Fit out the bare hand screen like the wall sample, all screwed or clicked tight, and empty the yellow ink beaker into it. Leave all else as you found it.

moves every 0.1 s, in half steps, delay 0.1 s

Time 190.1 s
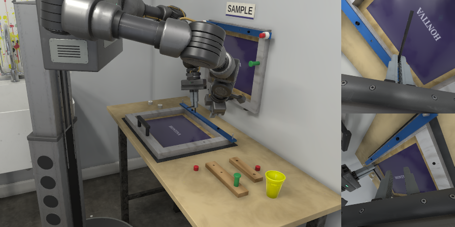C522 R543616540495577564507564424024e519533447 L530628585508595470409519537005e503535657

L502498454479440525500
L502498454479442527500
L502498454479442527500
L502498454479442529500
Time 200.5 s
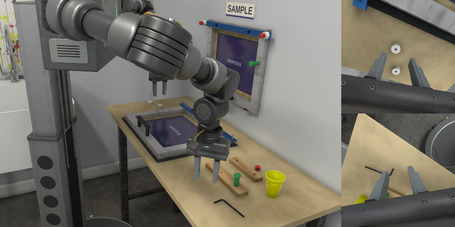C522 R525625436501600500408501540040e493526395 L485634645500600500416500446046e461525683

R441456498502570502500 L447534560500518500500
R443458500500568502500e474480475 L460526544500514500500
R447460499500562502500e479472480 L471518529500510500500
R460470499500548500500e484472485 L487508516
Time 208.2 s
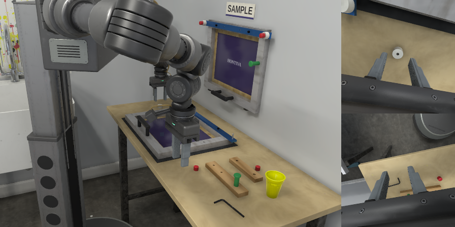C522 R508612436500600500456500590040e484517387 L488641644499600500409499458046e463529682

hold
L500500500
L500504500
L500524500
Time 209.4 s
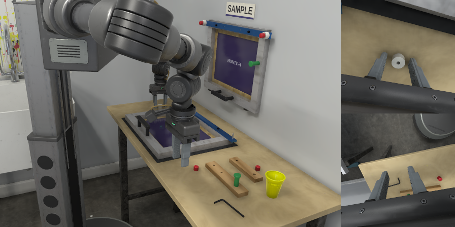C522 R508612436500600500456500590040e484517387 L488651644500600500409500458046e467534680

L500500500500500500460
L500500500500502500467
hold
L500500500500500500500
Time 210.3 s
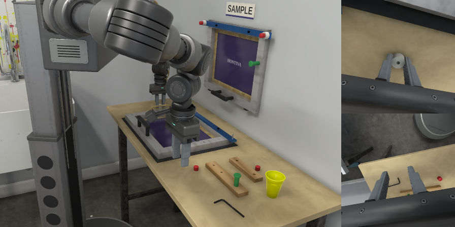C522 R508612436500600500456500590040e484517387 L488650644500600500409500458023e467533680

L527462452500512500500
L533466441500534500500
L537474435500556500500
L540478430500568502500
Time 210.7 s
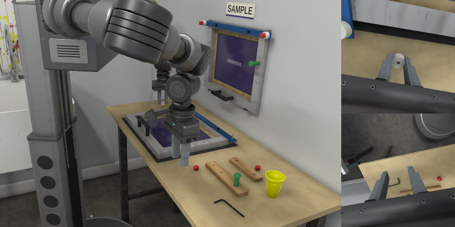C522 R507612436500600500456500590040e484517387 L493643636500600500405500469023e471533679

L544478420502570500500e587508454
L549478413502570500500e597506442
L555478406500568500500e599504430
L559480405500564500500
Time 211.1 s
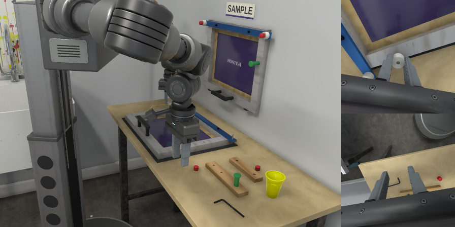C522 R508612436500600500456500590040e484517387 L502638619500600500402500521023e489535669

L561482405500562500500
L563484407500560500500
L565486408500560500500
L564488412500558500500
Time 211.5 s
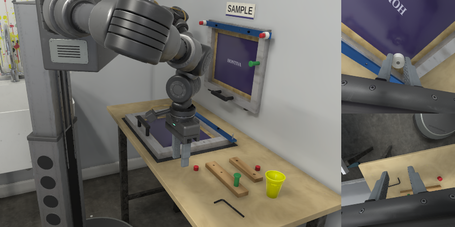C522 R508612436500600500456500590040e484517387 L515634598500600500423500563023e508535651

L564488414500556500500
L563490417500562500500e551482413
L560492423500568500500
L559494427498570498500
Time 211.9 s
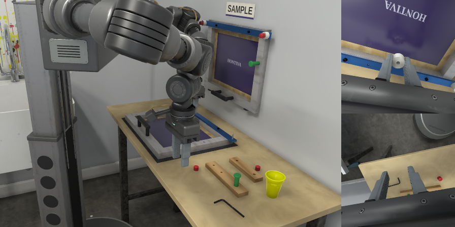C522 R508612436500600500456500590040e484517387 L529632580499600500458499591023e521533632

L559494427498568498500
L562494425500570500500
L566496422500570500500
L569496418500570498500
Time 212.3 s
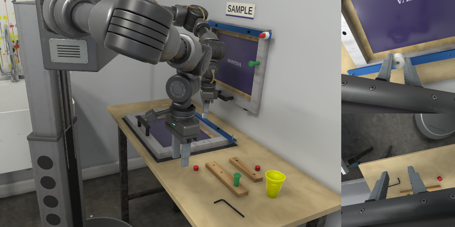C522 R508612436500600500456500590040e484517387 L542631563499600500509500600023e528530613

L568498420500568498500
L568498424500568500500
L565498428500564500500
L552498444500548498500
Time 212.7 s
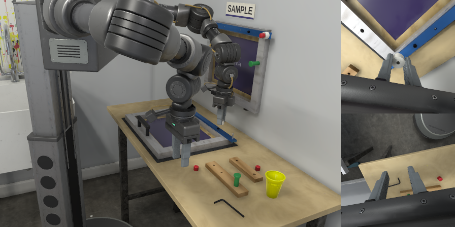C522 R508612436500600500456500590040e484517387 L557630546499600500557500582023e530529590

L535498461498532498500
L517498483498516498500
L507500497500506500500
hold
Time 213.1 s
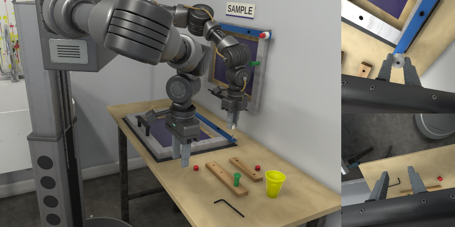C522 R508612436500600500456500590040e484517387 L565630537500600500576500565023e529529576

L498500500500500500500
hold
L500500500
L502502500
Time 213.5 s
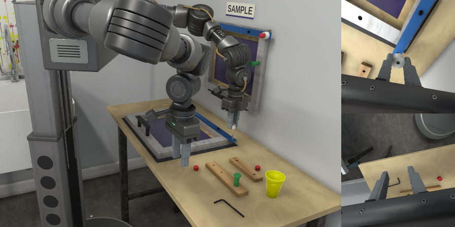C522 R508612436500600500456500590040e484517387 L565630537500600500577500564023e529529576

L505514497
L508524491
L508522491
L503516494
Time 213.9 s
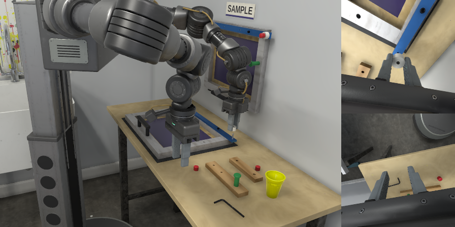C522 R508612436500600500456500590040e484517387 L566633536500600500577500564023e528531573

L500514500
L500512502
hold
L500502500
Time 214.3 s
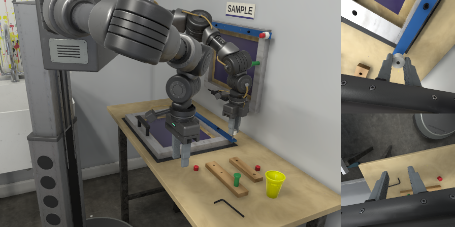C522 R508612436500600500456500590040e484517387 L566636535500600500577500564023e527534571

hold
hold
L500512500
L500524500
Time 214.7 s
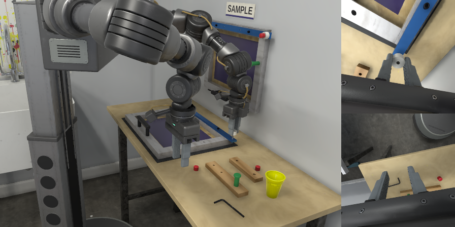C522 R508612436500600500456500590040e484517387 L566636535500600500577500564023e527534571

L500528500
L500522500500500500514
L500514500
hold
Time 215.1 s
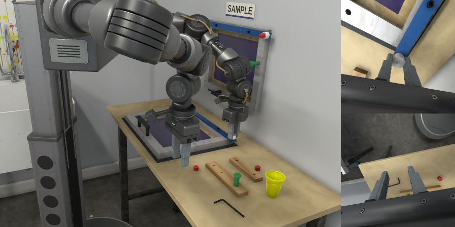C522 R508612436500600500456500590040e484517387 L566642535500600500577500564027e525539568

hold
hold
hold
L500486500
L498472502
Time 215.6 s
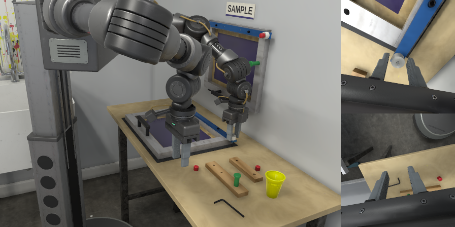C522 R508612436500600500456500590040e484517387 L566642535500600500577500564037e525539568

L486456502
L471450503
L457452503
L448460505
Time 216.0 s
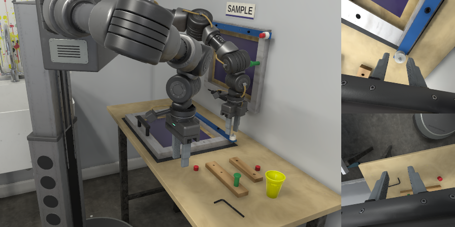C522 R508612436500600500456500590040e484517387 L563634535500600500577500564037e528532574

L455472502
L469482503
L486492502
L496498499
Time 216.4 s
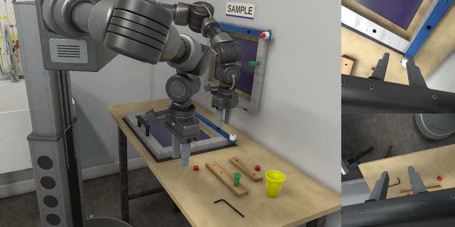C522 R508612436500600500456500590040e484517387 L554627536500600500577500564037e530526582

L498500500
hold
hold
B500500505
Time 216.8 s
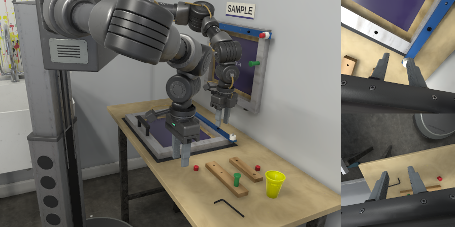C522 R508612436500600500456500590040e484517387 L554627536500600500577500564037e530526583

B500500514
B500500525
L501500504 B500500534
R501498504500500500500 B500500543
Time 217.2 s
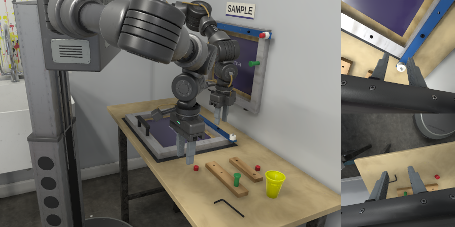C522 R512612441500600500452500587040e490517390 L553627543500600501573500568037e528526587

R501498504 B500500551
L500500502 B500500559
R500500502 B500500565
R500500502 B500500571
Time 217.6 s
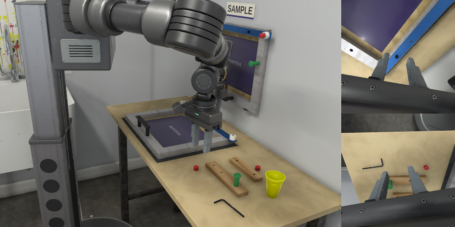C522 R526612459500600500438500578040e510517403 L549627566500600500561500579037e518526604

L497500504 B500500574
B500500577
B500500579
B500500579
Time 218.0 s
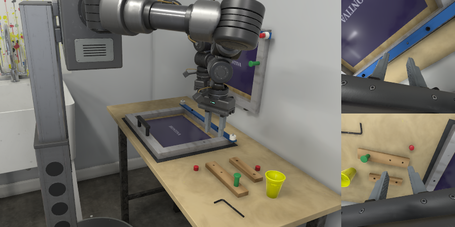C522 R539612486500600500422500562040e536517428 L536627597499600500541500591037e498526626

B500500579
R500500500 B500500578
B500500573
B500500567
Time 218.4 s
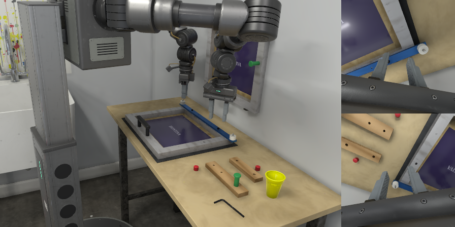C522 R545612517500600500409500542040e557517460 L517627624500600500518500598037e472526643

B500500562
B500500555
L500500498 B500500547
L502500498 B500500539
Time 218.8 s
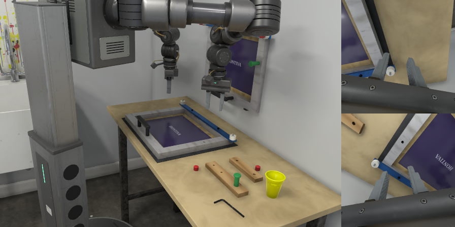C522 R545612542500600500403500524040e567517489 L497627641500600500500500600037e449526652

R501500496 B500500530
B500500519
L501498496 B500500510
R501500496 L503498496
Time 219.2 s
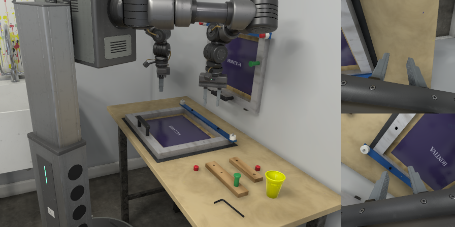C522 R543612552500600500401500516040e570517503 L488627647500600500492500600037e437526655

hold
hold
hold
hold
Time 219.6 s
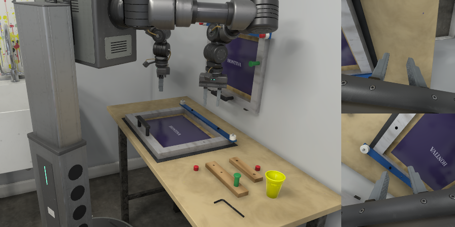C522 R544612552500600500401500516040e570517504 L488627647500600500492500600037e437526655

R512510480500508500497 L486498502500482500503
R528522456500516500500 L471494503500464500500
R542532434500522500500 L461490505500450500500
R548536423500524500500 L454488506500440500500
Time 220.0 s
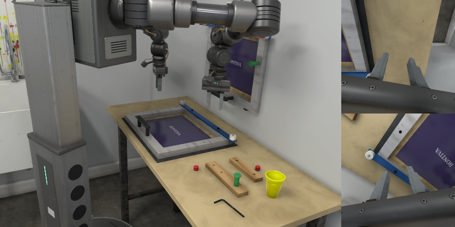C522 R548615546500600500403500524037e570519498 L484626648500600500475500597040e434526657

R552538420500526500500 L448490507500434500500
R552538420500528500500 L446490509500434500500
R552538420500528498500 L448490509500434500500
R552540420500528498500e480506430 L450490508500434500500
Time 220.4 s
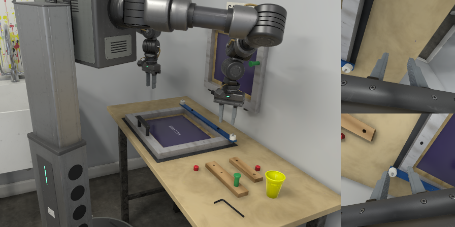C522 R559623528500600500410500543037e568523479 L474624650500600500433500574040e423527664

R552540420500528500500e480500438 L450490508500434500500
R552540420500528500500 L448490507500434500500e452498522
R552538420500528500500 L448490507498434500500e456484521
R552538422500526498500 L448490507498434502500e456484519
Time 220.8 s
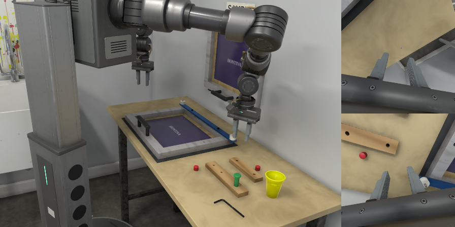C522 R570632511499600500420500560037e563524465 L463622651500600500406500533040e412528670

R548536423500526498500 L450490510500434502500e455494517
R544532432500524500500 L450490508500436500500e451498516
R533524449500518500500 L450490508500436500500e457480515
R522516465500512500500 L450490510500434500500e457480513
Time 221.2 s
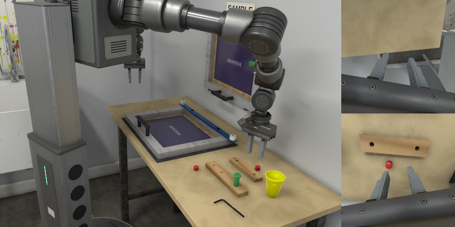C522 R580640495499600500433500574037e560525459 L452619653500600500401500485040e402526674

R511508484 L448490509500434502500e451490512
L448490507498434500500e450498510
L448490507500434500500
R500498500 L448490509500434500500e450488508
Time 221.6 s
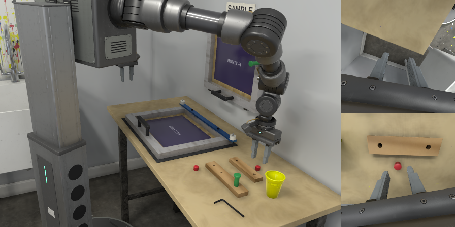C522 R582641492499600500436500577037e560525458 L441617655500600500421500439040e391523676

L450490508500436500500e454478506
R500500500 L450490508500434500500e455478504
L450488508500434500500e447490503
L450490508500436502500e445496503
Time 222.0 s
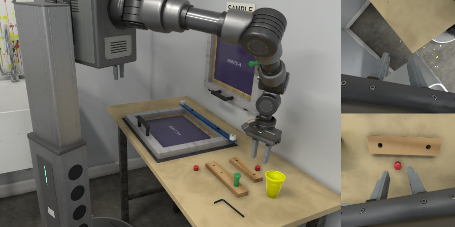C522 R582641492500600500436500577037e560525458 L430615657501600500459500409040e381520678

L448490509500434502500e447500499
L448490509500434500500e446496497
L452490508500438500500
L456492507500444500500
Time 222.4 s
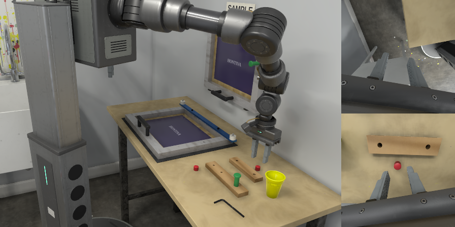C522 R582641492500600500436500576037e560525458 L419613659500600500506500400040e369519678

L469492505500456500500
L479496503500470500500
L489498502500486500500
hold
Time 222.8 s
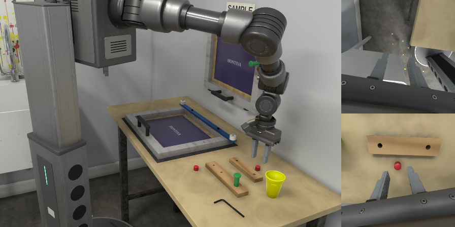C522 R582641492500600500436500576037e560525458 L412611660500600500535500406040e360519677

hold
R498524498
R498544498
R500546498
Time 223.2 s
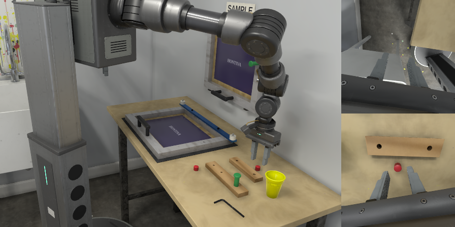C522 R582645492499600500436500576037e560526459 L412611660500600500535500406040e360519677

R502536500500500498500 L500500500
R500520500
hold
hold
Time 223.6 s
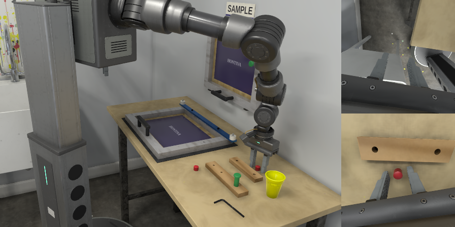C522 R582651492500600500436500577037e561530463 L412611660500600500535500406040e360519677

R500498500500500500463
hold
R500500500
hold
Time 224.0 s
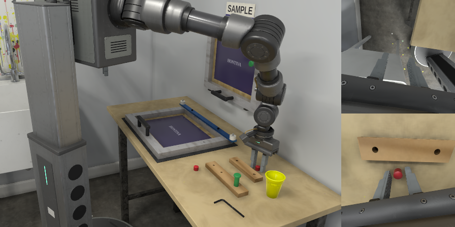C522 R582651492500600500436500577022e561530463 L412611660500600500535500406040e360519677

hold
hold
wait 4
L498500500
hold
